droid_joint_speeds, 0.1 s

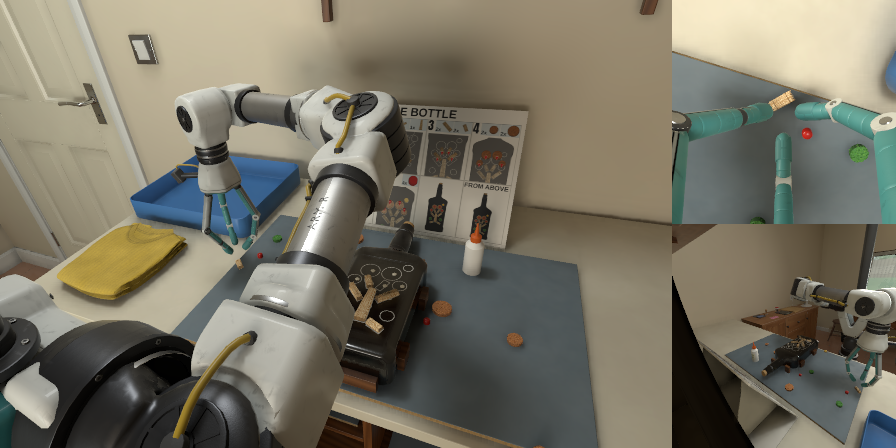R joints 116 -3 -99 73 -72 86 -99, 504 202 66, -1 -1 -100, 99 -11 -1, 23, tips 0 -18 200, 15 9 200, -16 9 200. Torso joints 215. Camera 5 -362 576, 71 44 -55, 48 -87 -7

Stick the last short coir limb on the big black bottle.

[0.00, 0.00, 0.00, 0.00, 0.00, 0.00, 0.00, 0.86, 0.000, 0.000, 0.000, 0.000, 0.000, 0.000, 0.000, 0.000, 0.000, 0.000]
